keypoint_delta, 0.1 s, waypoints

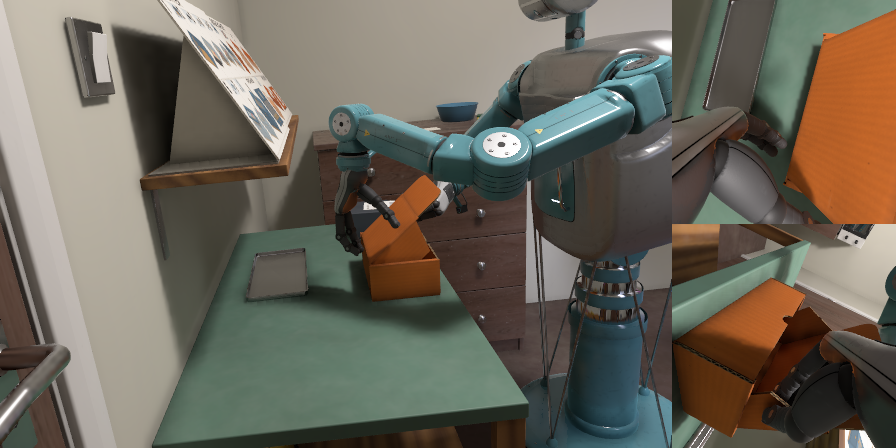R 121 341 1139, -94 33 -2, 1 -3 -100, 0, tips 15 31 124, 20 44 123, 5 45 124. L 46 318 971, 48 82 -32, 72 -57 -39, 86, tips 15 4 124, 21 -97 126, 4 -97 126. Base. Camera 1205, -3 28 96, 100 9 0

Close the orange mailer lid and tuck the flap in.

R499499501502503498502502498t504516495i500493497m500494496 L477520520523470514542488495t500500500i500500500m500500500 B500500500
